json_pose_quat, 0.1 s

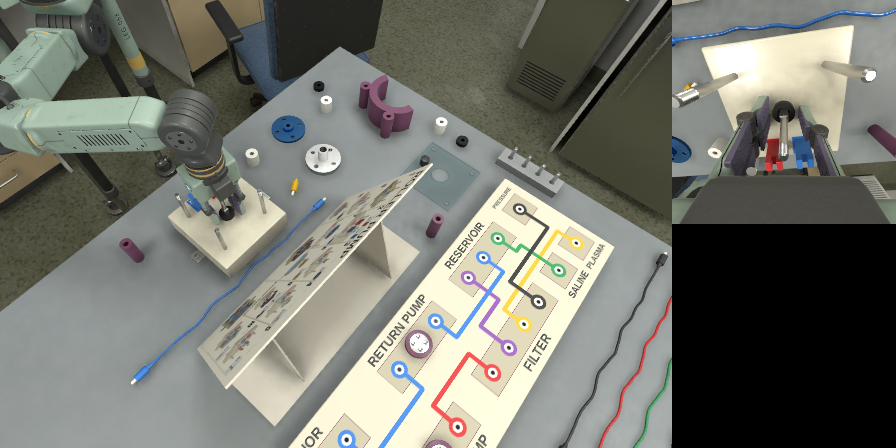R 780 -76 71, 0 1 -100, -12 -99 -1, 37. Base. Camera 1197 -261 783, -29 37 -88, 76 65 3
{"arm": {"position": [0.780, -0.076, 0.071], "rotation": [0.004, -0.998, 0.062, -0.002], "gripper": 0.037}, "base": [0.000, 0.000, 0.000]}

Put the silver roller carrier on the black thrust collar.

{"arm": {"position": [0.780, -0.076, 0.099]}}
